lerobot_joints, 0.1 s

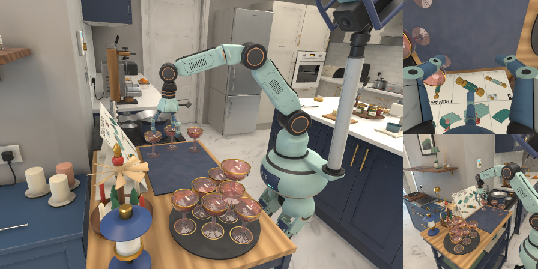R joints 15 29 74 2 70 -70, 548 -143 192, 0 0 -100, 58 81 0, 103, tips 0 -60 147, 51 30 147, -52 30 147. Torso joints 280. Base. Camera 792 816 585, -36 -85 -38, -93 37 6
{"j1.pos": 14.9, "j2.pos": 28.8, "j3.pos": 73.9, "j4.pos": 2.3, "j5.pos": 69.8, "j6.pos": -70.0, "grip.pos": 73, "thumb_x.pos": 0.0, "thumb_y.pos": -59.6, "thumb_z.pos": 146.7, "index_x.pos": 51.5, "index_y.pos": 29.5, "index_z.pos": 146.8, "middle_x.pos": -51.9, "middle_y.pos": 29.9, "middle_z.pos": 146.8, "t1.pos": 280.4, "forward.pos": 0.0, "left.pos": 0.0, "turn_left.pos": 0.0}

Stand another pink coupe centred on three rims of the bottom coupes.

{"j1.pos": 19.2, "j2.pos": 34.0, "j3.pos": 67.6, "j4.pos": 3.0, "j5.pos": 70.6, "j6.pos": -73.9, "grip.pos": 73, "thumb_x.pos": 0.0, "thumb_y.pos": -59.5, "thumb_z.pos": 146.8, "index_x.pos": 51.7, "index_y.pos": 29.8, "index_z.pos": 146.8, "middle_x.pos": -51.8, "middle_y.pos": 29.9, "middle_z.pos": 146.8, "t1.pos": 280.4, "forward.pos": 0.0, "left.pos": 0.0, "turn_left.pos": 0.0}
